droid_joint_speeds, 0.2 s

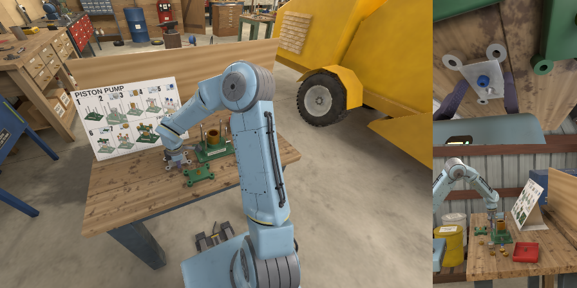R joints 15 35 42 112 -47 53 -58, 504 128 12, 1 -1 -100, -100 0 -1, 70. Torso joints 380. Base. Camera 16 153 573, 67 -28 -69, -38 -92 0

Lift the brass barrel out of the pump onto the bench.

[0.06, -0.11, 0.08, 0.00, 0.07, 0.10, -0.10, 0.03, 0.000, 0.000, 0.000, 0.00]
